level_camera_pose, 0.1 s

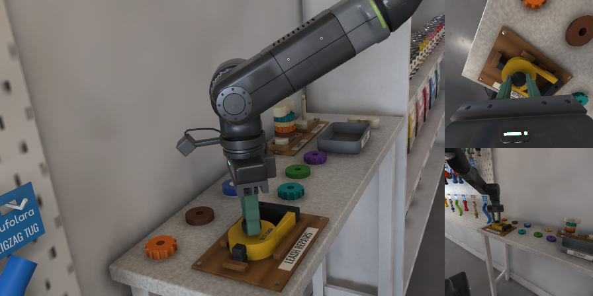R 7 361 645, 0 100 0, -13 0 99, 30. Base. Camera 416, -4 34 94, 99 11 0
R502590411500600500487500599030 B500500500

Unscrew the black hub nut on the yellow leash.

R502590411501600499442501582000
